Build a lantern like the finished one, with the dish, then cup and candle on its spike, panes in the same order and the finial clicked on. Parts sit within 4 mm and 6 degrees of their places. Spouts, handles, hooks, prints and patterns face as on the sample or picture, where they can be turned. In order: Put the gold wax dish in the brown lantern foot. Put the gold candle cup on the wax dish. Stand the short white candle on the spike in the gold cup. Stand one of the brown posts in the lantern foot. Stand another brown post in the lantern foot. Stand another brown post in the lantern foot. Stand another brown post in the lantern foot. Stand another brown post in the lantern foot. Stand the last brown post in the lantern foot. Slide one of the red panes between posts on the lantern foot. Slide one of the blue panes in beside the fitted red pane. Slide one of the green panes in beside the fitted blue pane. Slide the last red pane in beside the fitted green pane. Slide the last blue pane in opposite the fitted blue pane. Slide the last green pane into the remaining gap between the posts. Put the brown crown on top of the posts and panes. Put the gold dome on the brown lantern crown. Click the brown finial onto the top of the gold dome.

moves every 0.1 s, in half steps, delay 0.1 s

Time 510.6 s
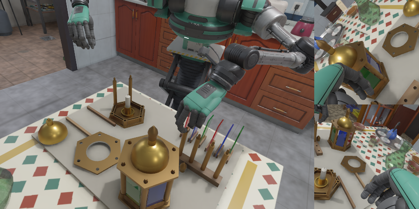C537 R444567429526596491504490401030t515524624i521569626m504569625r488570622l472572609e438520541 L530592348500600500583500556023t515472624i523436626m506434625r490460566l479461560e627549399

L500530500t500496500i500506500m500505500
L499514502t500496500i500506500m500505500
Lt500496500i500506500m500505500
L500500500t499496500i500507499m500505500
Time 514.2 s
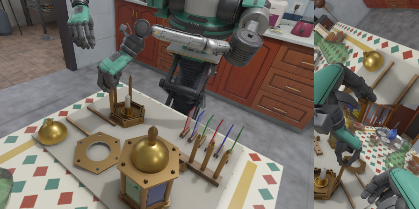C537 R444567429526596491504490401030t515524624i521569626m504569625r488570622l472572609e438520541 L468591390498600499583503556005t516465624i523447626m506443625r490458556l478458551e575549402

L500506500
L500502500
hold
hold
L501504498
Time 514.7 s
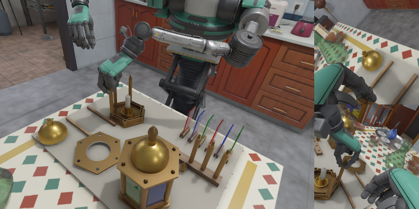C537 R444567429526596491504490401030t515524624i521569626m504569625r488570622l472572609e438520541 L467592390497600498583503556005t516465624i523447626m506443625r490458556l478458551e575549402

L501512498
L501516498500498503500
L502514501
L502508501
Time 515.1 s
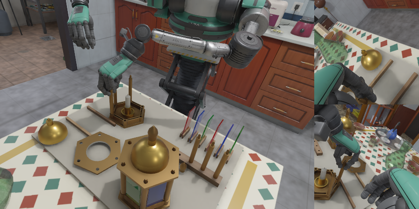C537 R444567429526596491504490401030t515524624i521569626m504569625r488570622l472572609e438520541 L468594389496600499582504556005t516465624i523447626m506443625r490458556l478458551e576551403

hold
hold
L500502500t500494499i500503499m500504499
Lt500501500i500501500m500501500
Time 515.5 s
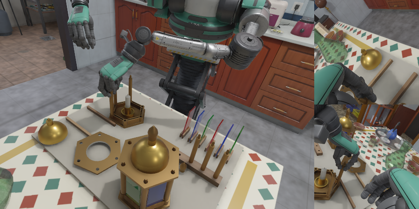C537 R444567429526596491504490401030t515524624i521569626m504569625r488570622l472572609e438520541 L468595390496600498582504556005t516465624i523447626m506443625r490458556l478458551e576551403

Li500499500m500499500
Lt500501500i500498500m500498500
Lt500501500i500497500m500497500
Lt500502500i500497500m500497500
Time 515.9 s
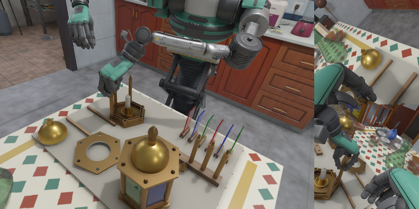C537 R444567429526596491504490401030t515524624i521569626m504569625r488570622l472572609e438520541 L468595390496600498582504556008t515467624i524446626m506441625r490458556l478458551e576551403

L500498500t500508500i499487500m500492500r500500503l500501502
Lt500511500i500485500m500490500r500501504l501503503
Lt500508500r500503504l500502505
Lr500501505l500501503
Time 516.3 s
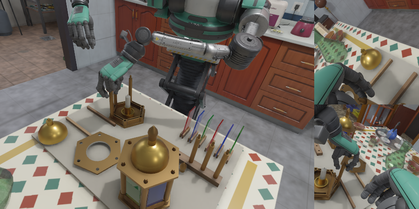C537 R444567429526596491504490401030t515524624i521569626m504569625r488570622l472572609e438520541 L468595389496600498582504556029t515475624i524432626m506432625r490459559l479461554e576551403

Lr500501504l500500502
Lr500499503l501500502
L500492500r500500502
L502478501r500500502l501500502
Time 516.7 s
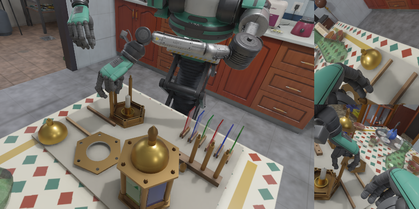C537 R444567429526596491504490401030t515524624i521569626m504569625r488570622l472572609e438520541 L468595389496600498582504556033t515477624i524429626m506430625r490460564l478461557e576551403

L502458501l500500502
L500440500r500500501
L504432498e499466492
L513434493500502500500e507464488
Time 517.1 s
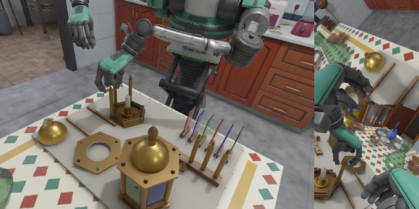C537 R444567429526596491504490401030t515524624i521569626m504569625r488570622l472572609e438520541 L468588389496600498582504557033t515478624i524429626m506430625r490460566l479461559e576548402

L535450476
L560476461501500498500
L582498446
L594508438501500498500
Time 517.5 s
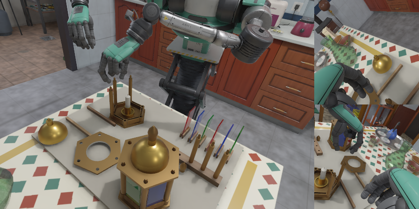C537 R444567429526596491504490401030t515524624i521569626m504569625r488570622l472572609e438520541 L474578385497600498583504556033t515478624i524429626m506430625r490460566l478461560e581544399

L600512434
L600510434e590502488
L598510436500500497500
L597508434
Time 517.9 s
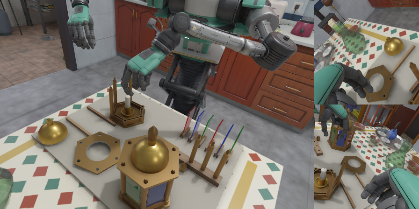C537 R444567429526596491504490401030t515524624i521569626m504569625r488570622l472572609e438520541 L494580372497600499583503556033t515478624i524429626m506430625r490460566l478461560e600546395

L597512434501500498500
L597510434501500498500
L598510436
L597508434e565492512
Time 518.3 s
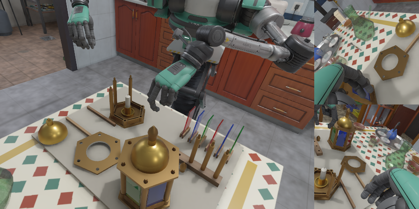C537 R444567429526596491504490401030t515524624i521569626m504569625r488570622l472572609e438520541 L514582358498600499583502556033t515478624i524429626m506430625r490460566l478461560e616547396

L596510436501500498500e557490513
L589508441
L571510454
L542514470500500497500
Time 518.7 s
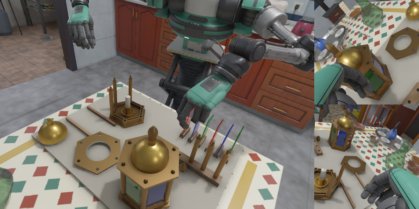C537 R444567429526596491504490401030t515524624i521569626m504569625r488570622l472572609e438520541 L535585344499600500583501556033t515478624i524429626m506430625r490460566l478461560e630545399

L519512487
L505506497
hold
hold
